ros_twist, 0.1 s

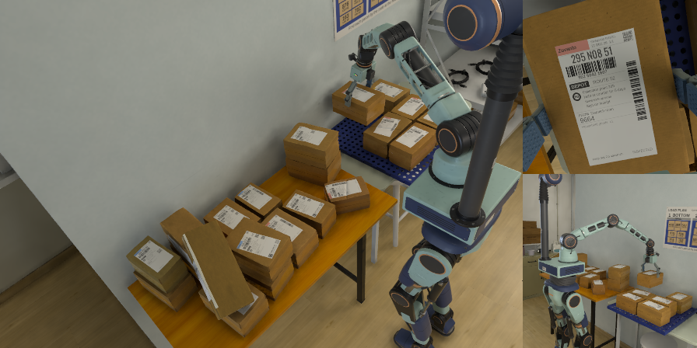R 634 -318 942, 18 -1 -98, -1 -100 1, 132. Base. Camera -328 944 2027, 60 -41 -68, -68 -72 -16

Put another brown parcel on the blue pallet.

twist: {linear: {x: 0.000, y: 0.000, z: 0.000}, angular: {x: 0.00, y: 0.00, z: 0.00}}
gripper: {position: 0.127}
cmd_vel: {linear: {x: 0.000, y: -0.154}, angular: {z: -0.01}}
